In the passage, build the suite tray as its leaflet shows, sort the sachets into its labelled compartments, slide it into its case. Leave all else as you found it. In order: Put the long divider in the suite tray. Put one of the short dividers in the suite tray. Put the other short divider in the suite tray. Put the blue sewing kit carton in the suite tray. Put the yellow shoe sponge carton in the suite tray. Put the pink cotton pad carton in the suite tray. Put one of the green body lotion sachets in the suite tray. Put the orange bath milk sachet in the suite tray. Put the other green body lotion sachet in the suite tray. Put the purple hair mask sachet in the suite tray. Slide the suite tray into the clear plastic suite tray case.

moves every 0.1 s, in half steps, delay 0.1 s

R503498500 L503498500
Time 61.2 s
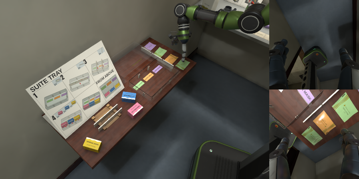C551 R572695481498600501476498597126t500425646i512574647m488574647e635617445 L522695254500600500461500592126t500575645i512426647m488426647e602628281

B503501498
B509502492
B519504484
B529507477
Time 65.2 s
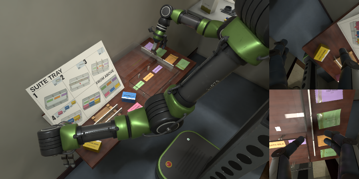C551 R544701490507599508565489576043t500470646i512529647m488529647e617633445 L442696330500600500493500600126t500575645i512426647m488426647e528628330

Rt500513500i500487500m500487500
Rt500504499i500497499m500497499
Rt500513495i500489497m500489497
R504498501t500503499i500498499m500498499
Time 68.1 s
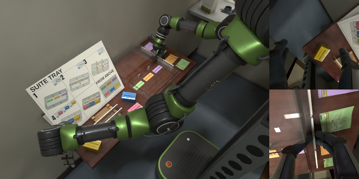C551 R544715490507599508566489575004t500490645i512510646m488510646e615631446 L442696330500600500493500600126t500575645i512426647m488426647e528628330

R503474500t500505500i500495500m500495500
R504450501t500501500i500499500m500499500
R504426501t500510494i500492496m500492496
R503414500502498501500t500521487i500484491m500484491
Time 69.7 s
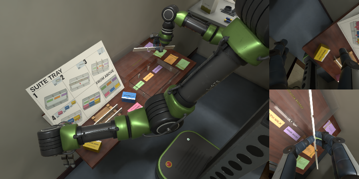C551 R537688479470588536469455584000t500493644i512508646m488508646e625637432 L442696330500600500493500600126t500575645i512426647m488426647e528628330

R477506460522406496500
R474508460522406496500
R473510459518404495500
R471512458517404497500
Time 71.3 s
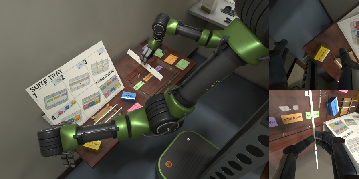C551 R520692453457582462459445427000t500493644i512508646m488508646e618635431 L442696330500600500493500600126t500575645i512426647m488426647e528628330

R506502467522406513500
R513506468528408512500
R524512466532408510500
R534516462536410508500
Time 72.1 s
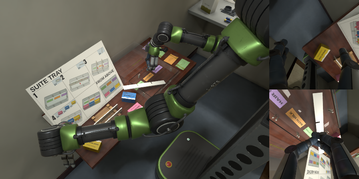C551 R529697441492594467547475416000t500501640i512502643m488502643e627638426 L442696330500600500493500600126t500575645i512426647m488426647e528628330

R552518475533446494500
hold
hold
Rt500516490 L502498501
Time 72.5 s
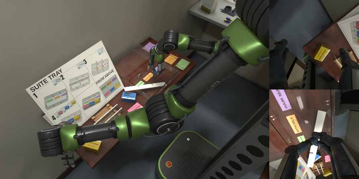C551 R535699439500598480565485426000t500501640i512502643m488502643e632639423 L442695330500600500493500600126t500575645i512426647m488426647e528628330

Rt500510494i500491496m500491496
Rt500505497i500495498m500495498
R501500496499504502500t500500499i500500499m500499499
R497502490499510504500t500485503i500513502m500513502
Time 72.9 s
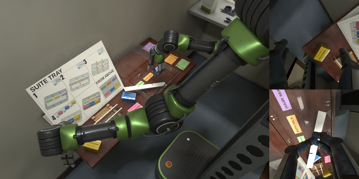C551 R535699439500598480565485426000t500499641i512503644m488503644e632639423 L442696330500600500493500600126t500575645i512426647m488426647e528628330

R490508483500516507500t500472504i500521503m500520503
R483512476499522509500t500471504i500522503m500526503
R477514470498528510500t500479502i500519501
R474516467496534512500i500511500
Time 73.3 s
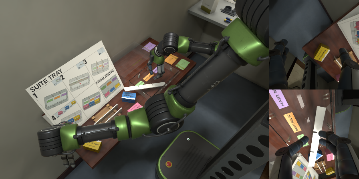C551 R533701435494598480558487420037t500472645i512524647m488526647e632639423 L442696330500600500493500600126t500575645i512426647m488426647e528628330

R474516467498534513500t500497501i500506500
R476514468499532512500
R482512473499526509500
R488508479499520509500
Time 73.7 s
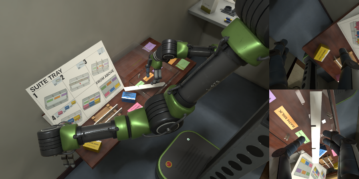C551 R528704430485597481544489411045t500468646i512530647m488530647e630639422 L442696330500600500493500600126t500575645i512426647m488426647e528628330

R493506485498512506500t500501500i500499500m500499500
hold
hold
hold
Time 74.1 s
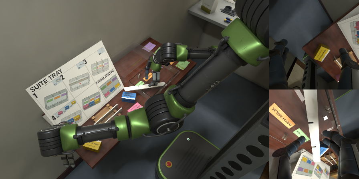C551 R527704429482596481539490409044t500469646i512529647m488530647e630639421 L442696330500600500493500600126t500575645i512426647m488426647e528628330

hold
R501510498
R499520494
R497530493
R496532492499502502500
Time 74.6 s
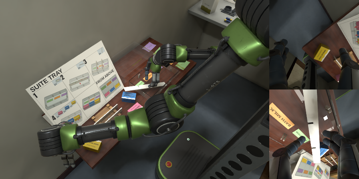C551 R526707428482596481539490409043t500469646i512529647m488530647e629639421 L442696330500600500493500600126t500575645i512426647m488426647e528628330

R497532493
R497530493
R498520496500500503500
hold
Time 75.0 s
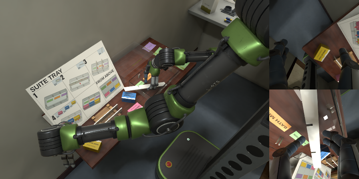C551 R525712427481596481539489408043t500469646i512529647m488530647e628638421 L442696330500600500493500600126t500575645i512426647m488426647e528628330

hold
hold
R504500501
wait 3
R503500500t500509500i500491500m500494500 L507498505498508503500t500491500i500509500m500509500
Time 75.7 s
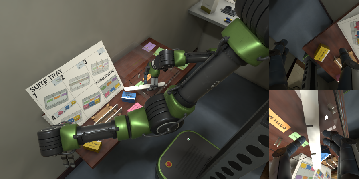C551 R525712427480596481539490408043t500469646i512529647m488530647e628638421 L442696330500600500493500600126t500575645i512426647m488426647e528628330

R501502498t500511500i500490500 L512498511495516507500t500488500i500512500m500512500
Rt500506500i500495500m500494500 L519500521494530513500t500489500i500511500m500511500
Rt500505500i500495500m500494500 L528500529490542518500t500489499i500511499m500511499
R503500500t500504499i500497499m500497499 L537502541487558522500t500489500i500511500m500511500
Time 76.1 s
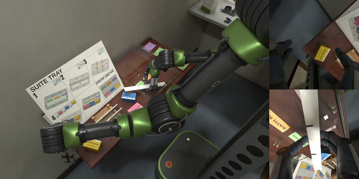C551 R525713427480596481539490408029t500477646i512522647m488523647e628638421 L444696332495600497506503600106t500562646i512439647m488439647e531630331

Rt500510497i500492498m500493498 L544502548483570525500t500489500i500511500m500511500
Rt500516494i500487496m500489496 L549504552482578526500t500488500i500512500m500512500
R502496501t500516494i500487496 L553504554482582526500t500488500i500512500m500512500
R503480502i500486495m500488496 L555504553482584526500t500489500i500512500m500512500
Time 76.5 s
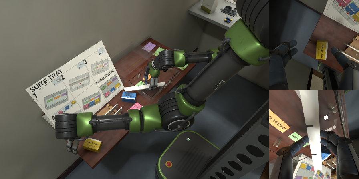C551 R525713427480596481539490408025t500480645i512521647m488522647e628638421 L450697340479597493543515589078t500548646i512453647m488453647e541635336

R502462504 L555504553483584525500t500488500i500512500m500512500
R502446504 L557504555481584523500t500488500i500512500m500512500
R501436506 L557502555482584522500t500488500i500512500m500512500
R501432506 L557500555482586519500t500488500i500512500m500512500
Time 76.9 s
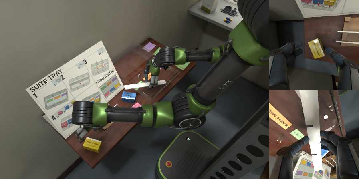C551 R525706427480596481539490408025t500480645i512521646m488522646e629638421 L458697348463593497574531560050t500534646i512467647m488467647e552638339

R502434504503500502500 L555498553482586519500t500488500i500512500m500512500
R507444500515496510500 L554496555483586517500t500487500i500512500m500512500
R514456498528494520500 L556494556483588517500t500497499i500502499m500502499
R519468497539490528500 L556490556483588517500t500492497i500507498m500507498
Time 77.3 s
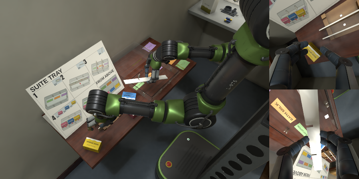C551 R525697428477596487540497409025t500480645i512521646m488522646e632639421 L466697357455589508589543517025t500521646i512479647m488479647e562639340

R522474496544490531500 L557488555483588517500t500499500i500502500m500502500
R523478494546488535500 L555486553482588515500t500492498i500506499m500506499
R523480494546488535500 L555484553484588513500t500489497i500509498m500509498
R525482496548488536500 L553482554482588512500t500500501i500500501m500500501
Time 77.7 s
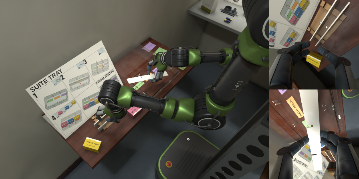C551 R528694428461592508543526414025t500480645i512521646m488522646e643640421 L475695366455586522582550471014t500515643i512484645m488484645e570640339

R525484496548488536500 L554480555482586512500t500497499i500504499m500504499
R526486494548488536500 L554476552482586512500t500506503i500497502m500497502
R526486494546486535500 L557474552482588512500
R525488493546486535500 L556472549482588512500
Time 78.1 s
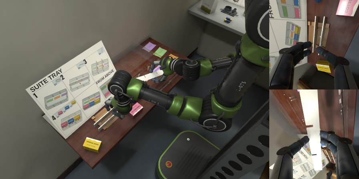C551 R532691428443578527541555427025t500480645i512521646m488522646e652640423 L483692374462586533555550433015t500516645i512484646m488484646e575640338

R526490494549486534500 L556472549482588512500
R523490494549488534500 L554470548482588512500
R525492496548488536500 L556468546480588511500
R523492494548488536500 L557466545480588511500
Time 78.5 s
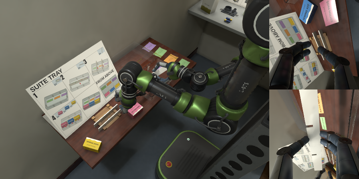C551 R535689428429557541533578447025t500480645i512521646m488522646e655639425 L492687382474588540514544411017t500518646i512484647m488484647e579640335

R525494496548486536500 L558466543480588511500
R523496494548486536500 L556466542480586511500
R522498496546486535500 L555466541480586511500
R521500495548488533500 L556466539478586511500
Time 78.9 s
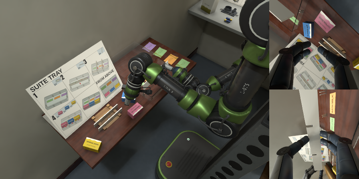C551 R538688427417531547519594471025t500480645i512521646m488522646e653640424 L500682389488592538469533411017t500518646i512484647m488484647e581639332

R519504497548488533500 L557466537479588512500
R518510495543490530500 L555468536479588512500
R515512496533490526500 L555468536479588512500
R510510497523494516500 L554470535479586512500
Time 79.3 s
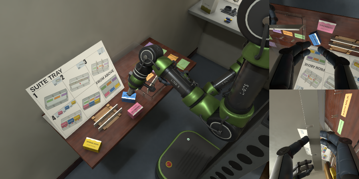C551 R541689427412506547504600495025t500480645i512521646m488522646e645640421 L509677395498595530429520432017t500518646i512484647m488484647e581639330

R506506499511496508500 L554474535479586512500
R503502500 L554478535479586512500
L555482536479586512500
L555486536479586512500
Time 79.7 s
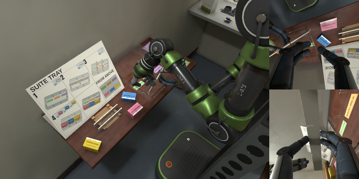C551 R541689427411500545500600500025t500480645i512521646m488522646e642640420 L517674400504598518405509470017t500518646i512484647m488484647e580639327

L554492538482586512500
L553500539482586512500
L553506539485582511500
L548510536486572510500
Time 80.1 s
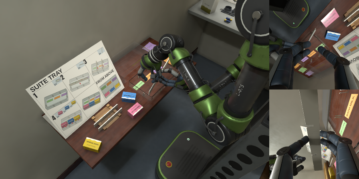C551 R541689427411500545500600500025t500480645i512521646m488522646e642640420 L525673406503600506401502516017t500518646i512484647m488484647e579639326

Ri500485495 L540512530490560508500
L531510522494544505500
L521508515496530502500
hold
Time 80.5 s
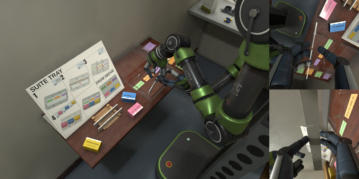C551 R541689427411500545500600500025t500480645i512521646m488522646e642640420 L531675410500600500409500542017t500518646i512484647m488484647e578639325

L508502503
L504500501
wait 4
R502498497 L504498498
hold
hold
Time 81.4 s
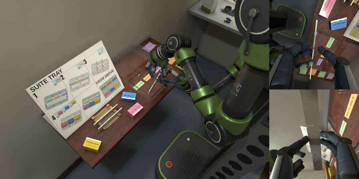C551 R541689427411500545500600500025t500480645i512521646m488522646e642640420 L532676411500600500411500545017t500518646i512484647m488484647e578639324

hold
hold
L498518496
L496538492500502500500
L496554492
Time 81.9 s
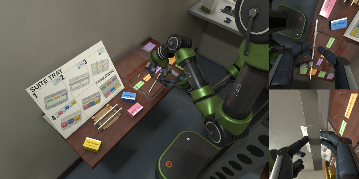C551 R541689427411500545500600500025t500480645i512521646m488522646e642640420 L531677410500600500411500545017t500518646i512484647m488484647e578639324

L497554493
L501538496
hold
hold
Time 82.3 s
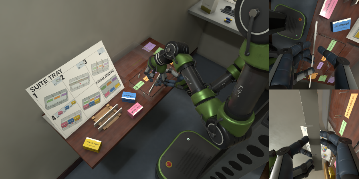C551 R541689427411500545500600500025t500480645i512521646m488522646e642640420 L531684410500600500411500546017t500518646i512484647m488484647e579638322

hold
hold
L500500500t500495500i500505500m500505500
L500502500
Lt500494500i500506500m500506500
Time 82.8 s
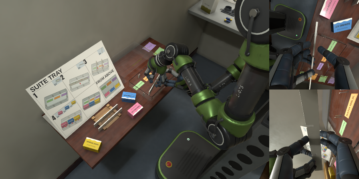C551 R541689427411500545500600500025t500480645i512521646m488522646e642640420 L531685409500600500411500546014t500516646i512485647m488485647e579638322

Lt500494500i500506500m500506500
Lt500494500i500506500m500506500
Lt500494500i500506500m500506500
Lt500495498i500504498m500504498
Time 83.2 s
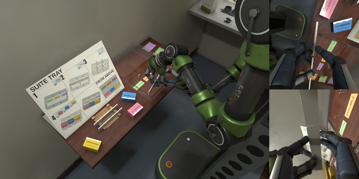C551 R541689427411500545500600500025t500480645i512521646m488522646e642640420 L531685410500600500411500546002t500510646i512491647m488491647e579638322

Lt500485492i500512494m500512494
Lt500475484i500519489m500520489
Lt500473482i500522488m500522488
Li500522488m500523488
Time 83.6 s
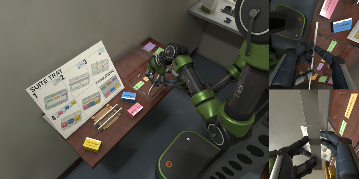C551 R541689427411500545500600500025t500480645i512521646m488522646e642640420 L531685410500600500411500546000t500507645i512492646m488492647e579638322

Lt500474484
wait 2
R501502498t500507498i500492498m500494499
Rt500501500i500499500m500499500
Rt500498500i500501500m500502500
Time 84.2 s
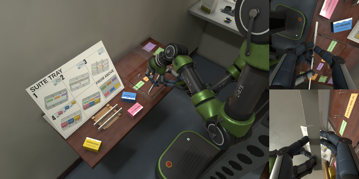C551 R541690427411500545500600500026t500479645i512522647m488522647e642640420 L531685410500600500411500546000t500507644i512493646m488492646e579638322

Rt500497500i500503500m500503500
Rt500497500i500504500m500504500
R506500499t500492500i500507500m500507500
R524498490m500505500
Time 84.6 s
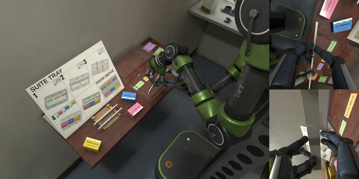C551 R541690427411500545500600500034t500475645i512526647m488526647e641640420 L531685410500600500411500546000t500507644i512493646m488492646e579638322

R547496479499500502500
R565496477492502501500
R572494484481504506500m500501500
R573492514458508512500 L503500507500502500500
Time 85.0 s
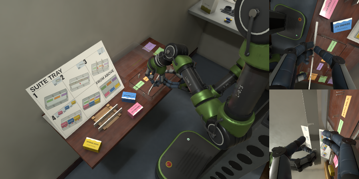C551 R549689424411501546499600496043t500469645i512530647m488529647e648640422 L531685410500600500411500546000t500507644i512493646m488492646e579638322

R569488544436512518500 L503504517500504500500
R564488569421518523500 L500510527500506497500
R559488580413522527500 L501514533500508497500
R552490586411526530500 L501518537499510494500
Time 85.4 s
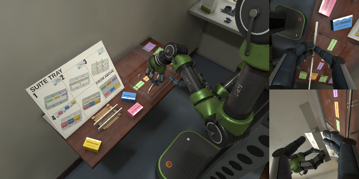C551 R559688432414510550487591460044t500469645i512530647m488530647e659639429 L531687413501600499412501548000t500507644i512493646m488492646e578639325

R550490586411530533500 L502520538499512494500
R545492583413532537500 L501522537499514494500
R540494579414536540500 L500524534499514494500
R535496576417538542500 L500526534500514493500
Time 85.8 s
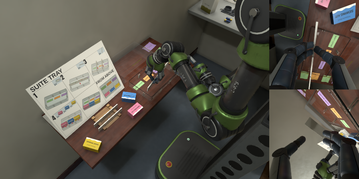C551 R567687446420521556464558427044t500469645i512530647m488530647e668637432 L531690419504600498416504554000t500507644i512493646m488492646e575640330

R532498573420542544500 L500528532500514493500
R527500570423544547500 L501530530500514493500
R523500568426546550500 L499532529500514493500t500475485i500523488m500523487
R516502565429548553500 L500532524499514494500
